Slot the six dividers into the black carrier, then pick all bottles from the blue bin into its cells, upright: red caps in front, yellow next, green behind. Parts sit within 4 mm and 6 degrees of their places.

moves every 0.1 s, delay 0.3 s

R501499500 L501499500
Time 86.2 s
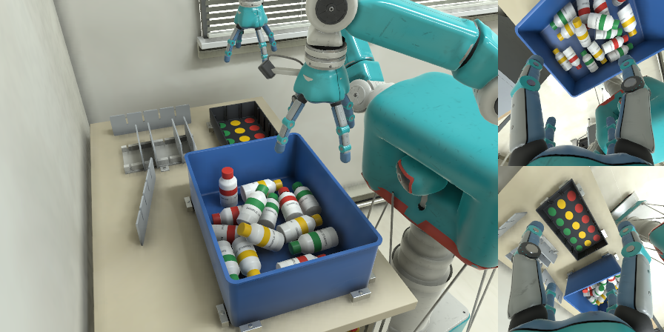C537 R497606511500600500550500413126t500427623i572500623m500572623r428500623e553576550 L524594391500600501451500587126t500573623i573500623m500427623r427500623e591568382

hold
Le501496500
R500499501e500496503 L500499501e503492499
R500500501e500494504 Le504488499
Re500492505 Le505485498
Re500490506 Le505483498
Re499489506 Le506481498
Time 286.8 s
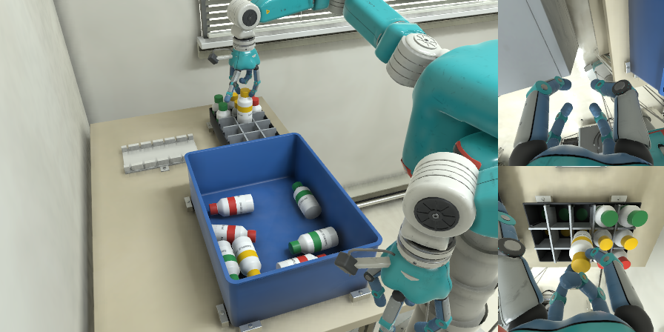C537 R492634512500600501545499589072t500398602i518500627m500483579r481500627e560573537 L547625328501600500428501570043t500528623i528500623m500472623r472500623e611558299

R498520501499500497500
R497526501499500496500
R498526501499500497500
R499523501499500498500
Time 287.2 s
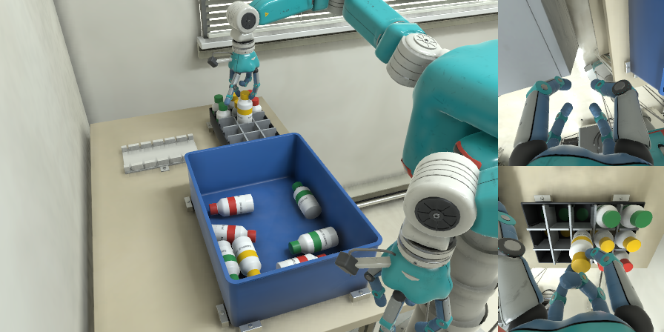C537 R492637512502600500546499589072t500398602i518500627m500483579r481500627e559573537 L547625328501600500428501570043t500528623i528500623m500472623r472500623e611558299

R501517500
R501509500
hold
hold
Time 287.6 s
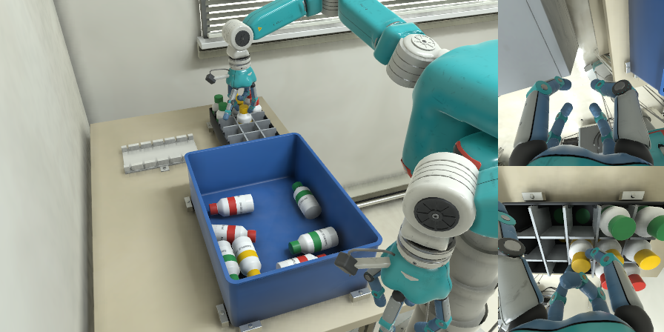C537 R491649512506600499545498589072t500398602i518500627m500483579r481500627e554573535 L547625328501600500428501570043t500528623i528500623m500472623r472500623e611558299

hold
Rt500517515i506500501r497500501
Rt500521516i506500500r496500500
Rt500519515r495500501
Rt500521511i504500499r497500499
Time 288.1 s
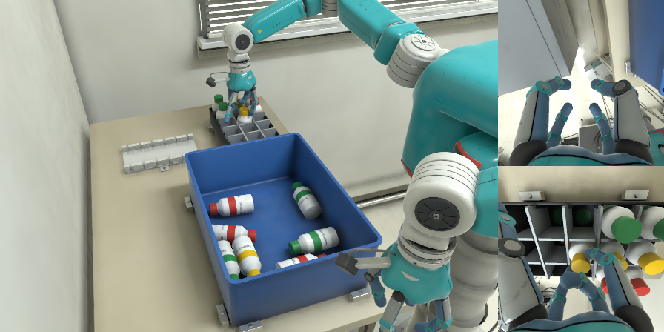C537 R491650512506600498545499589072t500398602i518500626m500483579r481500627e553573534 L547625328501600500428501570043t500528623i528500623m500472623r472500623e611558299

Rt500522509i501500499r499500499
Rt500522508i501500499r497500499
Rt500523505i502500499r496500499
Rt500519503r496500499
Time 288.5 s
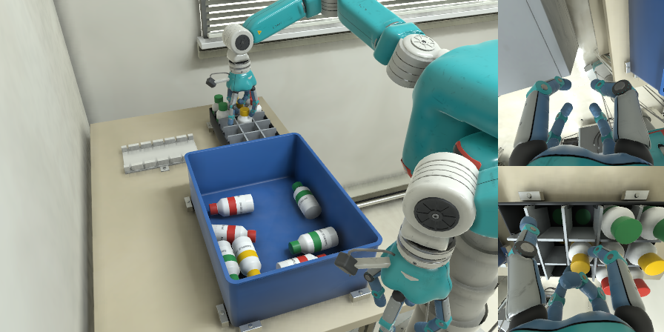C537 R491650512506600499545499589046t500423621i523500626m500483579r476500627e553573534 L547626328501600500428501570043t500528623i528500623m500472623r472500623e611558299

Rt500514501i502500499
Rt500511499i501500498r499500498
Rt500508498r501500498
Rt500508498i500500499
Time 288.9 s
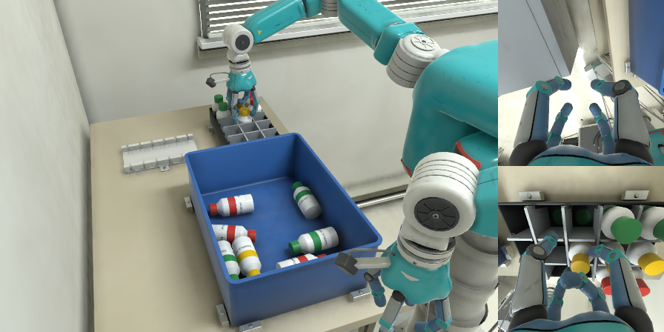C537 R491650512506600499545499589019t500450628i525500625m500483579r473500626e553573534 L547625328501600500428501570043t500528623i528500623m500472623r472500623e611558299

R500497500t500508498r502500499
R501487500t500508497r501500499
R501474500t500506497
R502459498t500504498
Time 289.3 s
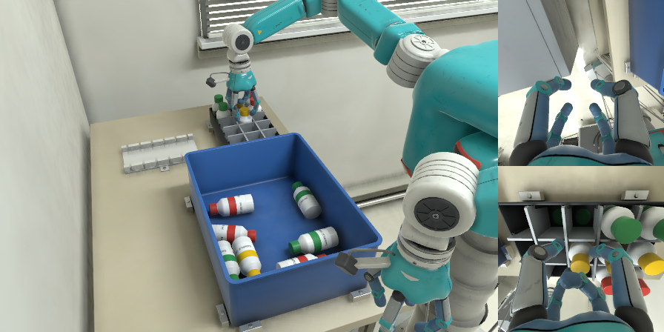C537 R491650512506600499545499589009t500461626i525500623m500483579r474500624e553573534 L547625328501600500428501570043t500528623i528500623m500472623r472500623e611558299

R504452492499502499500
R511464474497506498500
R517482456494510497500
R520494446493512497500
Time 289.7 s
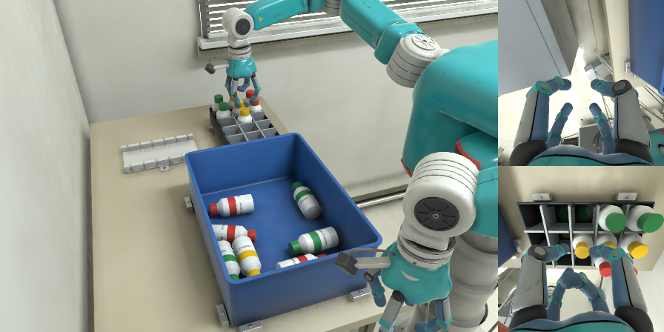C537 R491637511506600498546499589001t500468623i525500623m500483579r475500623e556573535 L547625328501600500428501570043t500528623i528500623m500472623r472500623e611558299

R521499444493513496500
R522500444493513495500
R522500444493513495500
R521500444493512495500
